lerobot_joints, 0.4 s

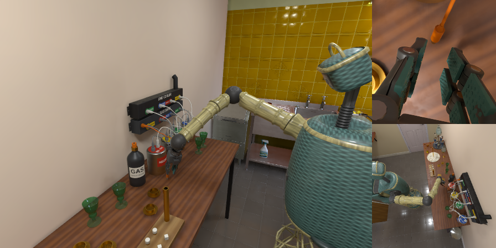R joints 111 21 54 95 -92 -62 -57, 834 -40 95, 30 -11 -95, -74 -65 -15, 30. Torso joints 685. Base. Camera 335 908 804, 36 -86 -35, -92 -39 1
{"j1.pos": 110.8, "j2.pos": 21.1, "j3.pos": 54.3, "j4.pos": 95.2, "j5.pos": -92.0, "j6.pos": -61.6, "j7.pos": -56.9, "grip.pos": 26, "t1.pos": 685.5, "forward.pos": 0.0, "left.pos": 0.0, "turn_left.pos": 0.0}

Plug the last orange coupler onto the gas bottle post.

{"j1.pos": 107.6, "j2.pos": 20.1, "j3.pos": 53.3, "j4.pos": 91.9, "j5.pos": -92.6, "j6.pos": -59.6, "j7.pos": -54.4, "grip.pos": 26, "t1.pos": 684.8, "forward.pos": -0.1, "left.pos": 0.0, "turn_left.pos": 0.0}
